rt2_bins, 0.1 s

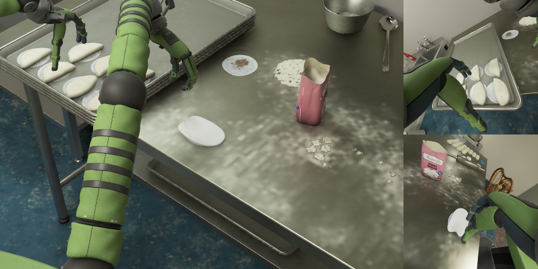R 708 -159 139, -2 -3 -100, -38 -92 4, 40, tips 15 14 146, 23 68 144, 6 69 144. L 629 123 216, 0 0 -100, -100 0 0, 118, tips 15 27 141, 23 -110 144, 6 -110 144. Camera -569 -765 1207, 69 29 -67, 37 -93 -3

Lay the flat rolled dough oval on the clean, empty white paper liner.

0 128 128 128 128 128 128 170 128 128 128 128 128 128 128 128 128 128 128 128 128 128 128 0 128 128 128 128 128 128 128 128 128
